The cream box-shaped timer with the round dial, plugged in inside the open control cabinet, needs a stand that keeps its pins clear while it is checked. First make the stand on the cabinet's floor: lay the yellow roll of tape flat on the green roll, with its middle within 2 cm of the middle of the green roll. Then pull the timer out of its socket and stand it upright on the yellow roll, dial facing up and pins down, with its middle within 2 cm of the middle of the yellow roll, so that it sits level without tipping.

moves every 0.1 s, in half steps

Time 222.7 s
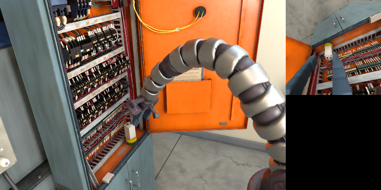C525 R478660512464586535429500430064e538555450

hold
hold
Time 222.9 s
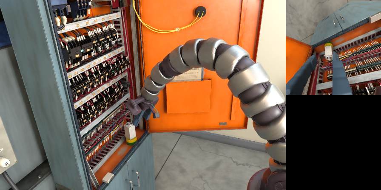C525 R478660512464586535429500430064e539554450

hold
hold
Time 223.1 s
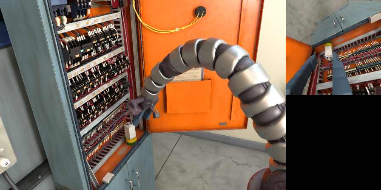C525 R478660512464587535429500430064e539554451

hold
hold
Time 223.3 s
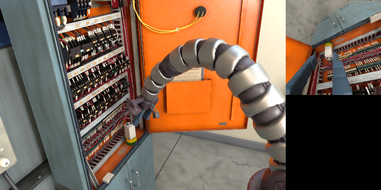C525 R478660512464587535429500430064e539554451

done
